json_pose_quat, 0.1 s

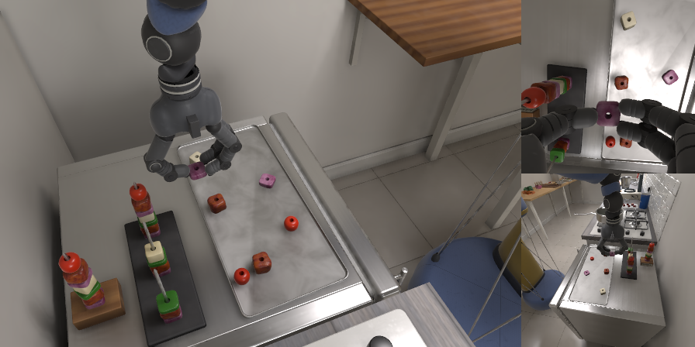R 929 -153 1003, 0 0 -100, -99 -10 0, 23, tips 0 -24 158, 15 22 160, -15 22 160. Camera 971 361 1548, -20 -64 -74, -95 31 -1
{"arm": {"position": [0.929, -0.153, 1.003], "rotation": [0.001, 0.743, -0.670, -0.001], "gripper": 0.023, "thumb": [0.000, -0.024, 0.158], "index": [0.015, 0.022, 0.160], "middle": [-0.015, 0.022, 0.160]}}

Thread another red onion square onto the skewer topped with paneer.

{"arm": {"position": [0.963, -0.121, 1.022], "rotation": [0.001, 0.735, -0.678, -0.001], "gripper": 0.009, "thumb": [0.000, -0.021, 0.157], "index": [0.015, 0.020, 0.159], "middle": [-0.015, 0.020, 0.159]}}
